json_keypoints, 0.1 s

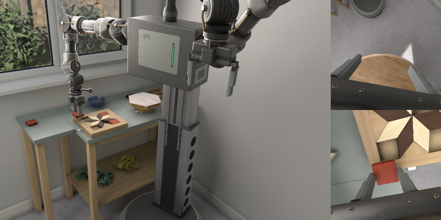R 123 -569 80, 0 -1 -100, 27 96 -1, 51. L 465 404 603, 0 0 -100, 0 100 0, 110. Base. Camera 1190 710 892, -77 -47 -43, -55 83 6
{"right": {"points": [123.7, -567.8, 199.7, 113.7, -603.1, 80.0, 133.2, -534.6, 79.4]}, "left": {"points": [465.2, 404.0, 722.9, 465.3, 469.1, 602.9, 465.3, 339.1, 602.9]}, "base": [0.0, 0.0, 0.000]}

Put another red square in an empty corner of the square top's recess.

{"right": {"points": [93.0, -544.9, 189.6, 84.6, -574.6, 69.6, 101.8, -515.6, 69.5]}, "left": {"points": [465.5, 404.0, 722.8, 465.6, 469.0, 602.8, 465.6, 339.0, 602.8]}}
